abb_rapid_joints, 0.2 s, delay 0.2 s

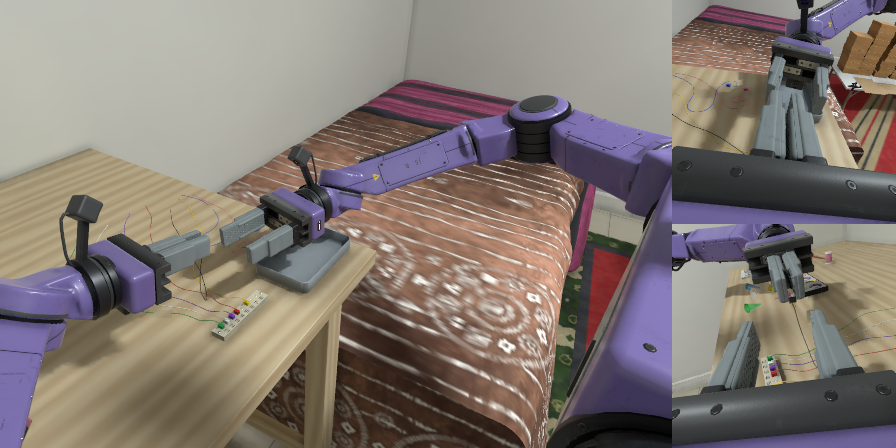R joints 87 38 72 85 32 -48 74, 573 19 98, 7 100 -4, 100 -7 -1, 50. L joints 71 48 103 81 142 66 -106, 589 82 120, 3 -99 -14, -100 -3 1, 7. Torso joints 626. Camera 150 371 486, 50 -67 -54, -78 -62 5
T_ROB_R: MoveAbsJ [87.0,37.7,72.4,84.8,32.2,-47.9,74.4], vmax, fine, tool0;
T_ROB_R: g_MoveTo 49.9;
T_ROB_L: MoveAbsJ [71.1,47.7,102.8,80.9,142.1,65.7,-106.5], vmax, fine, tool0;
T_ROB_L: g_MoveTo 6.9;
Set_torso [626.2];

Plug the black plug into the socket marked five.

T_ROB_R: MoveAbsJ [90.1,51.2,70.7,102.2,26.9,-35.1,70.7], vmax, fine, tool0;
T_ROB_L: MoveAbsJ [82.2,49.6,91.1,91.2,127.0,55.0,-83.8], vmax, fine, tool0;
T_ROB_L: g_MoveTo 0.0;
